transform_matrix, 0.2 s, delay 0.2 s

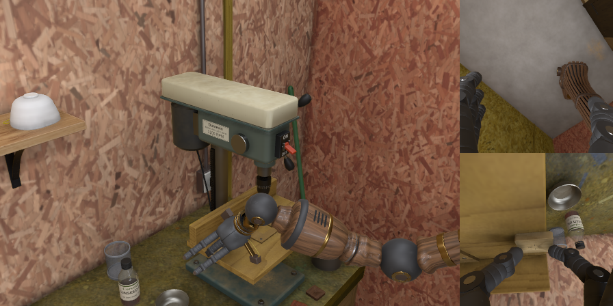R 733 -547 239, 44 -43 -79, 70 71 0, 31, tips 0 -26 145, 23 101 130, 0 22 146, -23 101 130. L 424 602 683, 0 0 -100, 0 -100 0, 126, tips 0 76 145, 23 -74 147, 0 -74 147, -23 -74 147. Camera 726 415 975, -2 -90 -43, -100 3 0
right matrix: -0.562 0.702 0.438 0.733 0.553 0.713 -0.431 -0.547 -0.615 0.000 -0.789 0.239; gripper: 0.031; thumb: 0.000 -0.026 0.145; index: 0.023 0.101 0.130; middle: 0.000 0.022 0.146; ring: -0.023 0.101 0.130
left matrix: 1.000 -0.001 0.000 0.424 -0.001 -1.000 0.000 0.602 0.000 0.000 -1.000 0.683; gripper: 0.126; thumb: 0.000 0.076 0.145; index: 0.023 -0.074 0.147; middle: 0.000 -0.074 0.147; ring: -0.023 -0.074 0.147

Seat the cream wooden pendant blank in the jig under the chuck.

right matrix: -0.563 0.701 0.437 0.734 0.553 0.713 -0.431 -0.547 -0.614 -0.001 -0.789 0.238; gripper: 0.011; thumb: 0.000 -0.021 0.144; index: 0.023 0.091 0.139; middle: 0.000 0.016 0.144; ring: -0.023 0.091 0.139
left matrix: 1.000 -0.001 -0.001 0.425 -0.001 -1.000 0.000 0.602 -0.001 0.000 -1.000 0.683
